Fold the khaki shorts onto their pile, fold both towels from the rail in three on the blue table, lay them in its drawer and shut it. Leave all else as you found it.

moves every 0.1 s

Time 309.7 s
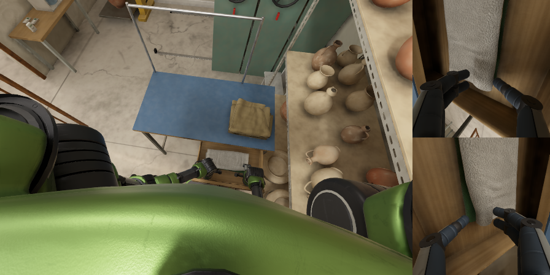C569 R564763287508587549514450585042t500470646i512529647m488529647e550651210 L504763297508587549486550415041t500530646i512471647m488472647e440655253

R499491493496500501500 L499492493496500500500
R499486494497500501500 L499487494497500501500
R499483495496500501500 L498482496497500501500
R499481495 L498479497
R499481495496500500500 L496477500
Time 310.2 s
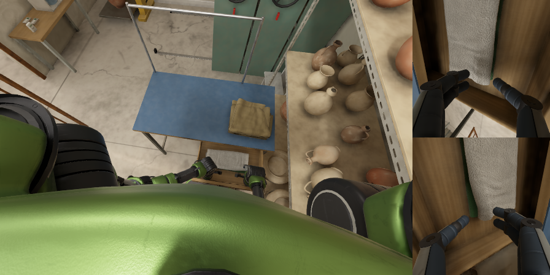C569 R564758284507589545515455588042t500470646i512529647m488529647e549650207 L503758295508589545485546412041t500530646i512471647m488471647e437654251

R499481494496500500500 L494475501500500500500
R499480494496500501500 L491472502
R499480494496500501500t500502500i500499500m500499500 L489470503501500500500
R498481493496500501500t500505498i500497499m500496499 L486470504
R498483492496500500500t500504500i500496500m500496500 L484471505502500500500
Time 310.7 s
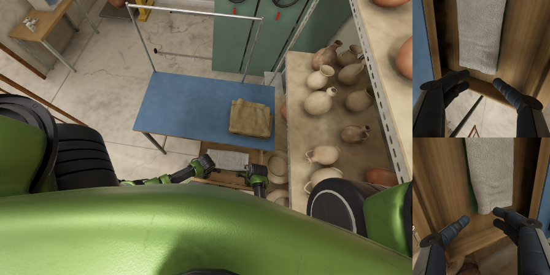C569 R564751282507591541515459590041t500470646i512528647m488529647e548648203 L501749296508589545485546412041t500530646i512471647m488471647e431653247

R498485490496500500500t500505499i500497499m500497499 L483473506
R498487489495500501500t500510498i500493499m500493499 L482475506502500500500
R498489485495500501500t500501500i500499500m500499500 L480476508
R498490481494500501500t500506498i500495499m500495499 L477478509502500500500
R497492478495500501500t500500501i500499501m500498501 L475480510502500500500
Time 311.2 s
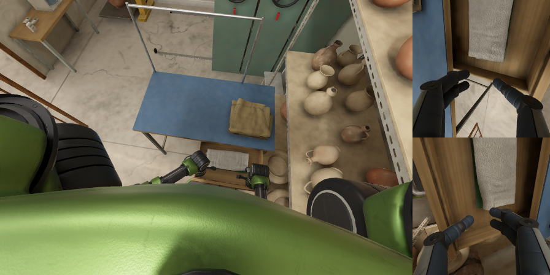C569 R563746277506594534516466593027t500479644i512523646m488522646e548647200 L493738299508588547485547413041t500530646i512471647m488471647e425651241

R497493477495500501500t500502500i500498500m500498500 L474482510502500500500
R497494478495500501500t500509497i500493498m500493498 L475485510502500500500
R498496480t500503501i500496500m500496500 L479488509
R499497484497500500500i500497501 L483491507
R499498488i500499502m500499502 L488494505501500500500
